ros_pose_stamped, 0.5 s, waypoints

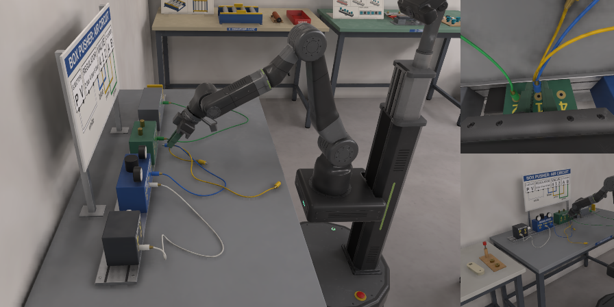R 678 1 59, 59 0 -81, -1 100 0, 12. Base. Camera 559 1241 791, -7 -84 -53, -100 6 3
pose: {position: {x: 0.6777, y: 0.0010, z: 0.0591}, orientation: {x: -0.006, y: 0.951, z: 0.000, w: 0.311}}
gripper: {position: 0.0125}
base: {forward: 0.0000, left: 0.0000, turn_left: 0.000}

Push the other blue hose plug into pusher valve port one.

pose: {position: {x: 0.7017, y: 0.0018, z: 0.0609}, orientation: {x: -0.006, y: 0.951, z: 0.000, w: 0.310}}
gripper: {position: 0.0002}
base: {forward: -0.0001, left: 0.0000, turn_left: 0.000}
